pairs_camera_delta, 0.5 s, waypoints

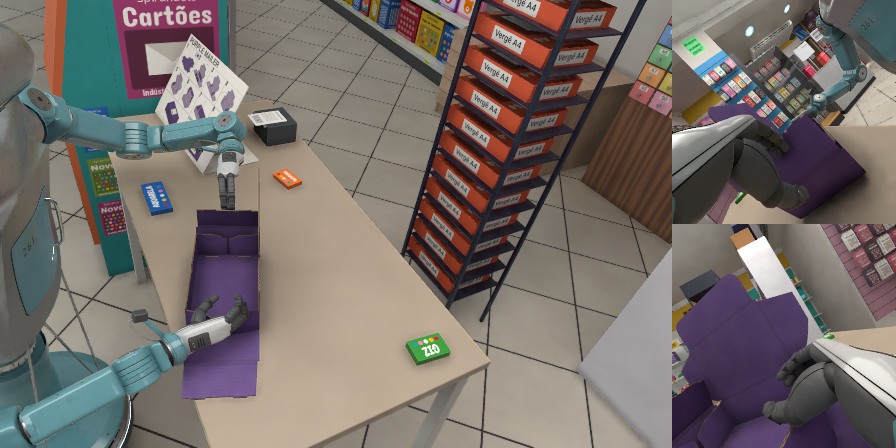R -233 163 1039, 14 -48 87, 99 3 -14, 35, tips 17 21 125, 21 71 125, 5 72 125. L -269 -43 1208, -1 99 16, -22 -16 96, 56, tips 15 -11 124, 21 -82 126, 4 -82 125. Base. Camera 897, 13 -76 -64

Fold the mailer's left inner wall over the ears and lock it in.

R: position x=-5 y=+6 z=+10 rotation rx=+0.6 ry=+0.0 rz=-0.1 grip=+5 thumb thumb_x=-6 thumb_y=-5 thumb_z=+0 index index_x=+0 index_y=+0 index_z=+0 middle middle_x=-1 middle_y=+0 middle_z=+0 | L: position x=+6 y=+45 z=-36 rotation rx=+15.0 ry=-0.4 rz=+3.6 grip=+1 thumb thumb_x=+0 thumb_y=+1 thumb_z=+0 index index_x=+0 index_y=+0 index_z=+0 middle middle_x=+0 middle_y=+0 middle_z=+0 | base forward=+0 left=+0 turn_left=+0.0
